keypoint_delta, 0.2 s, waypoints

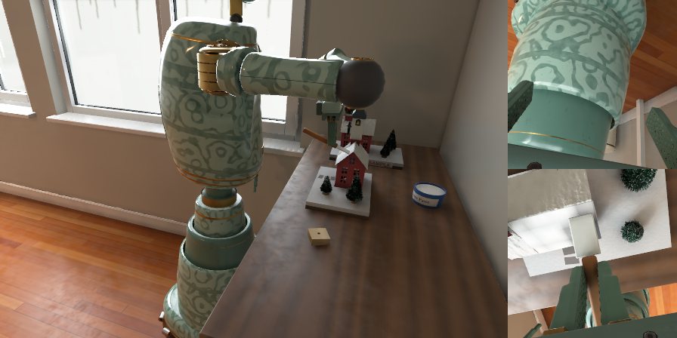R 233 315 901, 8 100 -3, -34 0 -94, 13. L -46 696 1309, -6 82 -57, 100 1 -9, 110. Base. Camera 1323, 1 41 91, 100 -1 0

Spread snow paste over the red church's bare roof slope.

R501501501495501488504501512 L500500500 B500500500
